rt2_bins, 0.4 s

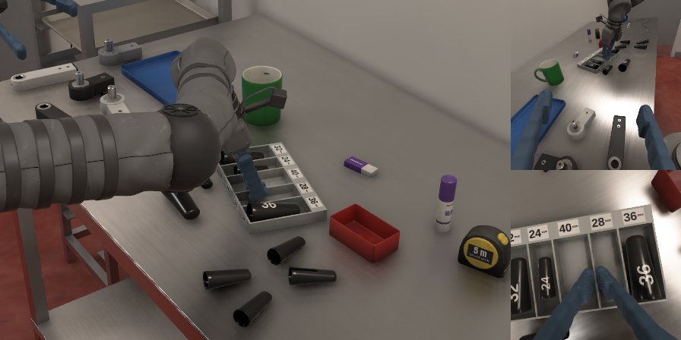R 664 -27 871, 34 -8 -94, -24 -97 0, 2. L 479 427 1036, 45 -81 -37, -89 -36 -29, 124. Camera 38 -1047 1668, 44 72 -53, 85 -52 1

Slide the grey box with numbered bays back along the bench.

0 134 127 128 128 128 134 255 128 128 128 128 128 128 0
